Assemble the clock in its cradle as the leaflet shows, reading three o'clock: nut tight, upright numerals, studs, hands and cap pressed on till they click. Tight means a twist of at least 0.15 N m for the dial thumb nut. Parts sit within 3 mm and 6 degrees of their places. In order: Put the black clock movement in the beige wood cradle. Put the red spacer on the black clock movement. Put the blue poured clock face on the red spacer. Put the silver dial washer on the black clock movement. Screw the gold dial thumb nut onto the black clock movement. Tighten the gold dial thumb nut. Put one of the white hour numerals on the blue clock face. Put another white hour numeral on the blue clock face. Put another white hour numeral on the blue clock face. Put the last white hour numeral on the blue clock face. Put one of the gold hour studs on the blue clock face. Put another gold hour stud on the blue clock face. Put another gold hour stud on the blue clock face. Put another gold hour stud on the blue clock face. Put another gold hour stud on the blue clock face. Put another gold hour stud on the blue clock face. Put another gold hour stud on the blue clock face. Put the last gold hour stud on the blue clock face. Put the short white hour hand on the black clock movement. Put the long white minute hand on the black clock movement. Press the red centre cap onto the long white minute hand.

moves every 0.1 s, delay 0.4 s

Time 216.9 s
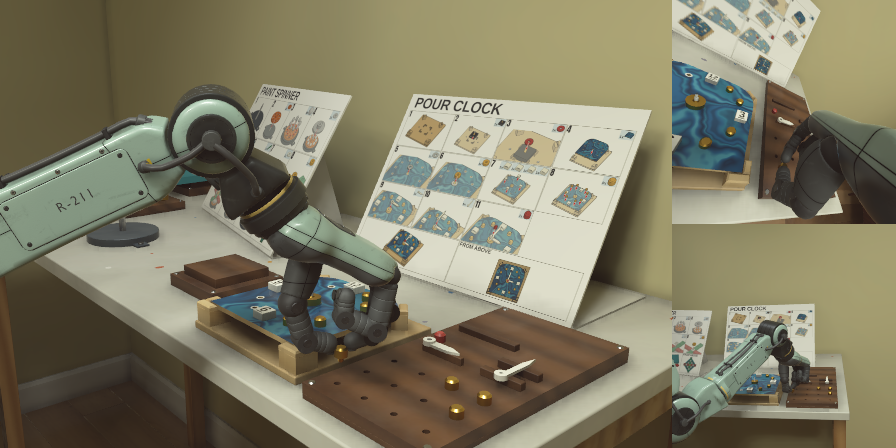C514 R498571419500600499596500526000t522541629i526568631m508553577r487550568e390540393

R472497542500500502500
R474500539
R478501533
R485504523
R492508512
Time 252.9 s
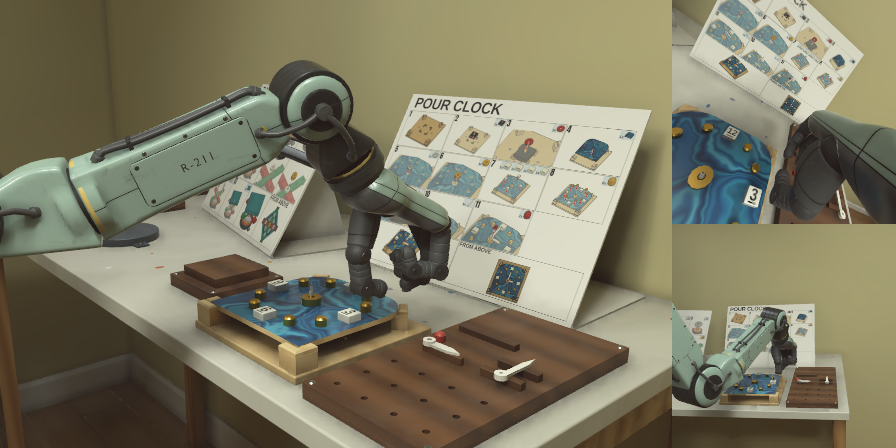C514 R519567441500600500584500554010t522536629i524577630m508553589r487549580e417531400

hold
hold
hold
R500507500500501500500
R500514500500502500500
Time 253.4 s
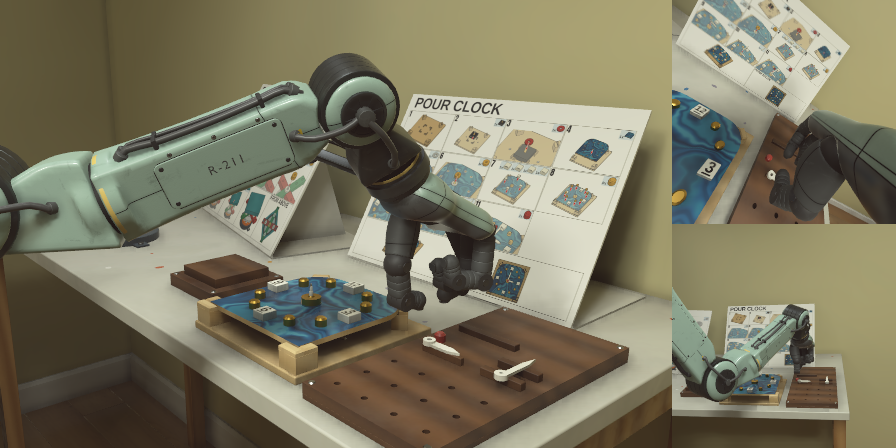C514 R526566431500600501583500556010t522536629i524577630m508553589r487549580e421529397

R500519500500503500500
R500520500499503499500
R500516500
R500510500
hold
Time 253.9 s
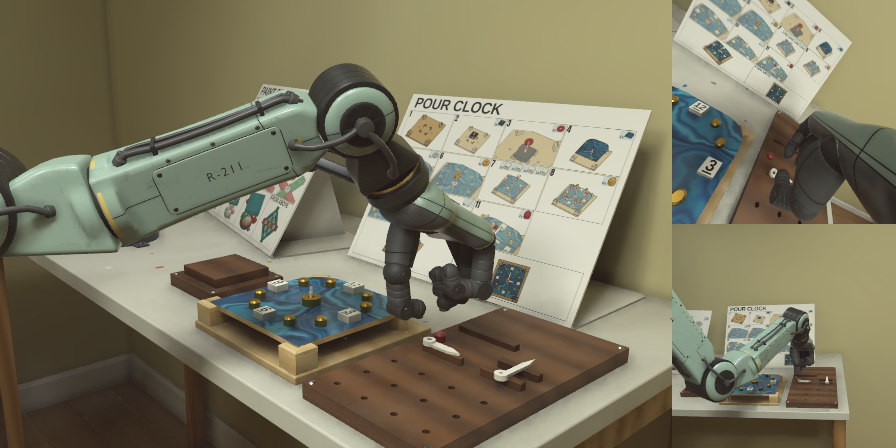C514 R526570431500600501584500554010t522536629i524577630m508553589r487549580e420530397

R500501499
hold
hold
Rt500501500i500499500
Rt500504500i500495500
